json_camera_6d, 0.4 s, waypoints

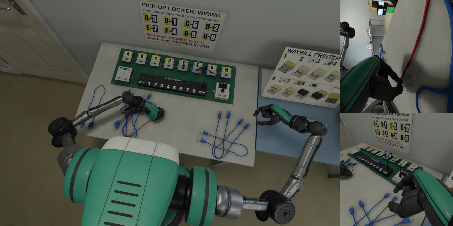R 396 24 878, -62 33 71, -18 -94 27, 11, tips 15 28 124, 15 66 125, 7 43 74, -10 40 66, -21 40 59. L -47 -5 1098, 62 -11 78, -50 -82 28, 0, tips 15 -36 124, 16 -58 126, 7 -44 66, -9 -40 58, -21 -40 53. Base. Camera 1061, 0 -32 -95
{"right": {"position": [0.396, 0.024, 0.878], "rotation": [-0.761, -0.039, -0.647, -0.184, -0.944, 0.273], "gripper": 0.011, "thumb": [0.015, 0.028, 0.124], "index": [0.015, 0.066, 0.125], "middle": [0.007, 0.043, 0.074], "ring": [-0.010, 0.040, 0.066], "little": [-0.021, 0.040, 0.059]}, "left": {"position": [-0.047, -0.005, 1.098], "rotation": [-0.609, 0.559, 0.563, -0.496, -0.822, 0.280], "gripper": 0.000, "thumb": [0.015, -0.036, 0.124], "index": [0.016, -0.058, 0.126], "middle": [0.007, -0.044, 0.066], "ring": [-0.009, -0.040, 0.058], "little": [-0.021, -0.040, 0.053]}, "base": [0.000, 0.000, 0.000]}

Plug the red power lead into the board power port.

{"right": {"position": [0.396, 0.024, 0.878], "rotation": [-0.761, -0.038, -0.647, -0.185, -0.944, 0.273], "gripper": 0.012, "thumb": [0.015, 0.028, 0.124], "index": [0.015, 0.066, 0.125], "middle": [0.007, 0.044, 0.074], "ring": [-0.010, 0.040, 0.066], "little": [-0.021, 0.039, 0.059]}, "left": {"position": [-0.027, -0.029, 1.016], "rotation": [-0.596, 0.558, 0.578, -0.497, -0.821, 0.280], "gripper": 0.000, "thumb": [0.016, -0.041, 0.123], "index": [0.017, -0.052, 0.125], "middle": [0.007, -0.045, 0.065], "ring": [-0.011, -0.042, 0.058], "little": [-0.021, -0.041, 0.053]}, "base": [0.000, 0.000, 0.000]}
